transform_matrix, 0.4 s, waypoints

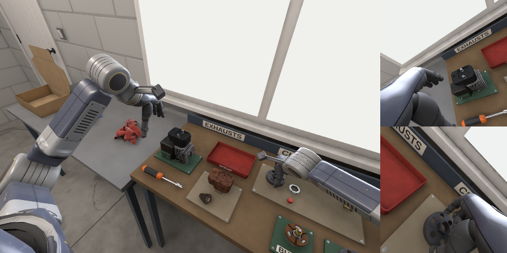R 634 -141 895, 0 0 -100, 100 -4 0, 43, tips 15 7 125, 15 86 125, 7 45 63, -10 41 57, -22 42 52. L 518 304 1126, 0 0 -100, -100 0 0, 96, tips 15 12 123, 21 -106 124, 4 -106 125, -13 -107 122, -28 -104 102. Base. Camera 117 30 1475, 75 27 -61, 34 -94 0
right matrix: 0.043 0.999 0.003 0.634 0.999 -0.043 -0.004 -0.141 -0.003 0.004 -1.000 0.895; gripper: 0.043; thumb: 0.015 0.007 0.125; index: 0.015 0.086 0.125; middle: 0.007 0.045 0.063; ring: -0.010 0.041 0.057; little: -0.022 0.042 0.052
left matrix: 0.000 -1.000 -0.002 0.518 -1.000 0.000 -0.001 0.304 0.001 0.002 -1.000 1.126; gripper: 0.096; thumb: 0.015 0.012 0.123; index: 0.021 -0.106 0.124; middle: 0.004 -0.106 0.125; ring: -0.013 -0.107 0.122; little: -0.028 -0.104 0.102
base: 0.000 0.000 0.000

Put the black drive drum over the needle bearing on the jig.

right matrix: 0.066 0.998 0.004 0.574 0.998 -0.066 -0.003 -0.158 -0.003 0.004 -1.000 0.942; gripper: 0.028; thumb: 0.015 0.026 0.123; index: 0.016 0.068 0.125; ring: -0.010 0.042 0.056; little: -0.022 0.041 0.051
left matrix: 0.000 -1.000 -0.001 0.517 -1.000 0.000 -0.001 0.304 0.001 0.001 -1.000 1.126
